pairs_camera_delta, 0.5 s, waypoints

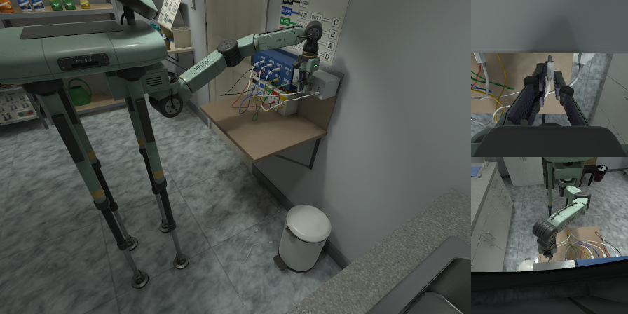R 323 -325 1134, 2 75 66, 52 56 -65, 13. Base. Camera 1495, 2 -78 -63

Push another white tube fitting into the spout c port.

position x=+12 y=-7 z=+7 rotation rx=+0.0 ry=-0.4 rz=-0.3 grip=-13 | base forward=+0 left=+0 turn_left=+0.0
